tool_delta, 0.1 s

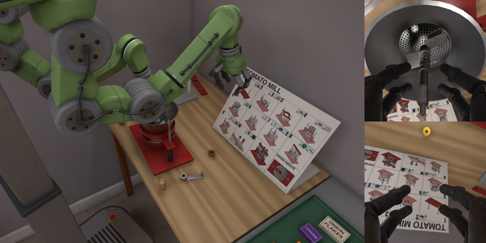R 169 491 758, 21 95 23, -72 0 69, 43, tips 19 -29 146, 18 30 146, -18 30 146, -18 -30 146. L -89 608 780, 30 95 0, -2 1 100, 43, tips 18 30 147, 18 -30 147, -18 -29 146, -18 29 147. Base. Camera 794, 0 65 76, 100 0 0

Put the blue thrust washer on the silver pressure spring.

R500500500t500499500i500500500m500500500r500499500 L489499468500500500501t500500500i500499500m500500500r500500500 B500500500
